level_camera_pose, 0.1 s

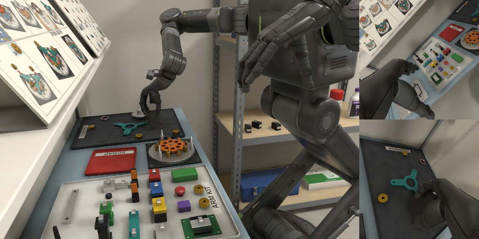R -124 370 995, -2 100 -4, -79 1 61, 38, tips 15 20 125, 24 74 126, 6 73 125, -10 40 66, -21 39 59. L 172 133 489, 1 100 0, 100 -1 -3, 96, tips 15 12 123, 21 -106 124, 4 -106 125, -13 -107 122, -28 -104 102. Base. Camera 1185, -2 38 93, 100 4 0
R469592499498600496421501561038t500500500i500500500m500500500r500500500l500500500 L543533372501600500600499497096t500500500i500500500m500500500r500500500l500500500 B500500500

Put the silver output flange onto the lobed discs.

R463594512499600497418501557036t500501500i500498500m500499500
